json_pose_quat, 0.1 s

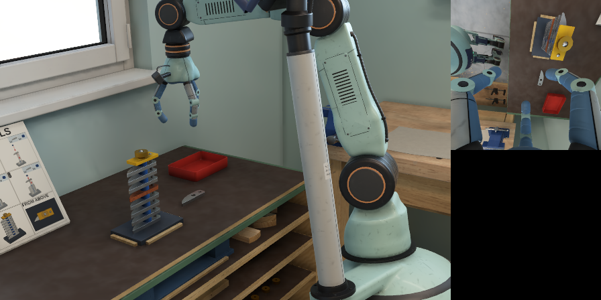R 376 204 312, -1 -1 -100, 99 -15 -1, 81, tips 0 -54 147, 40 23 147, -40 23 147. Base. Camera -809 1021 707, 74 -59 -32, -63 -77 -4
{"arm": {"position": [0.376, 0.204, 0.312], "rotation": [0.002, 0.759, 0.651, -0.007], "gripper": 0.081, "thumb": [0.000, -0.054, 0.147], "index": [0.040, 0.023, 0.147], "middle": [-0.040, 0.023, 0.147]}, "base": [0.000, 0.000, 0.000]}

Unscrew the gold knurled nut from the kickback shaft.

{"arm": {"position": [0.388, 0.222, 0.303], "rotation": [0.001, 0.879, 0.477, -0.002], "gripper": 0.063, "thumb": [0.000, -0.046, 0.147], "index": [0.029, 0.017, 0.147], "middle": [-0.029, 0.017, 0.147]}}
